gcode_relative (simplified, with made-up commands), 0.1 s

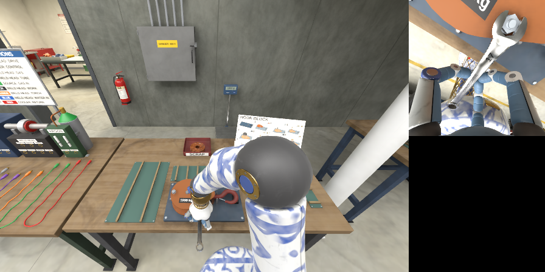R 325 162 66, 0 2 -100, 4 -100 -1, 12, tips 0 -20 133, 5 9 133, -8 9 132. Base. Camera 27 148 745, 80 0 -60, -1 -100 0

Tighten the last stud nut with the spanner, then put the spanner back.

G91 G1 X0.0 Y0.0 Z0.0 A-0.4 B0.1 C-0.2 S0.0
